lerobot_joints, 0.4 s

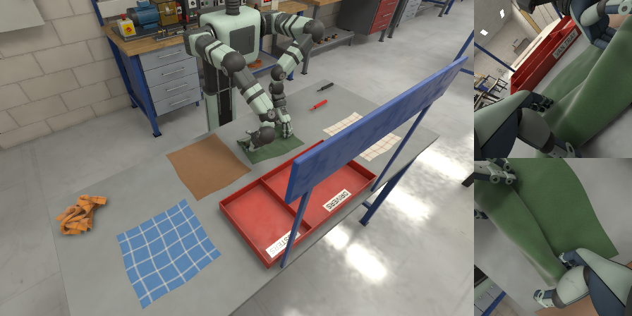R joints 97 3 14 55 40 -80 -26, 432 -190 45, -97 12 -22, 22 -2 -97, 41, tips 13 13 105, 18 66 106, 3 66 105, -10 66 102. L joints 100 2 53 107 50 38 7, 457 -19 18, -1 -11 -99, -100 10 0, 81, tips 12 11 103, 17 -88 105, 4 -90 106, -11 -90 102. Torso joints 783. Base. Camera 1077 -709 770, -57 40 -72, 59 81 -1
{"right_j1.pos": 96.9, "right_j2.pos": 2.6, "right_j3.pos": 13.9, "right_j4.pos": 54.7, "right_j5.pos": 39.8, "right_j6.pos": -79.9, "right_j7.pos": -25.9, "right_grip.pos": 51, "right_thumb_x.pos": 12.9, "right_thumb_y.pos": 12.6, "right_thumb_z.pos": 104.8, "right_index_x.pos": 17.7, "right_index_y.pos": 66.1, "right_index_z.pos": 105.8, "right_middle_x.pos": 3.3, "right_middle_y.pos": 65.9, "right_middle_z.pos": 105.2, "right_ring_x.pos": -10.3, "right_ring_y.pos": 65.7, "right_ring_z.pos": 102.3, "left_j1.pos": 100.3, "left_j2.pos": 2.4, "left_j3.pos": 53.1, "left_j4.pos": 106.7, "left_j5.pos": 50.3, "left_j6.pos": 37.6, "left_j7.pos": 6.6, "left_grip.pos": 100, "left_thumb_x.pos": 12.2, "left_thumb_y.pos": 10.9, "left_thumb_z.pos": 102.9, "left_index_x.pos": 17.4, "left_index_y.pos": -87.9, "left_index_z.pos": 104.6, "left_middle_x.pos": 3.5, "left_middle_y.pos": -89.5, "left_middle_z.pos": 105.5, "left_ring_x.pos": -10.7, "left_ring_y.pos": -90.3, "left_ring_z.pos": 102.3, "t1.pos": 782.9, "forward.pos": 0.0, "left.pos": 0.0, "turn_left.pos": 0.0}

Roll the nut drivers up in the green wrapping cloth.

{"right_j1.pos": 96.8, "right_j2.pos": 2.5, "right_j3.pos": 13.9, "right_j4.pos": 54.6, "right_j5.pos": 39.8, "right_j6.pos": -80.0, "right_j7.pos": -25.9, "right_grip.pos": 50, "right_thumb_x.pos": 12.8, "right_thumb_y.pos": 13.1, "right_thumb_z.pos": 105.0, "right_index_x.pos": 17.7, "right_index_y.pos": 65.4, "right_index_z.pos": 105.9, "right_middle_x.pos": 3.5, "right_middle_y.pos": 66.8, "right_middle_z.pos": 105.2, "right_ring_x.pos": -10.3, "right_ring_y.pos": 65.6, "right_ring_z.pos": 102.2, "left_j1.pos": 100.3, "left_j2.pos": 2.4, "left_j3.pos": 53.1, "left_j4.pos": 106.7, "left_j5.pos": 50.3, "left_j6.pos": 37.6, "left_j7.pos": 6.6, "left_grip.pos": 87, "left_thumb_x.pos": 12.2, "left_thumb_y.pos": -0.1, "left_thumb_z.pos": 104.9, "left_index_x.pos": 17.4, "left_index_y.pos": -82.9, "left_index_z.pos": 105.6, "left_middle_x.pos": 3.5, "left_middle_y.pos": -84.5, "left_middle_z.pos": 105.5, "left_ring_x.pos": -10.7, "left_ring_y.pos": -85.3, "left_ring_z.pos": 102.3, "t1.pos": 782.9, "forward.pos": 0.0, "left.pos": 0.0, "turn_left.pos": 0.0}
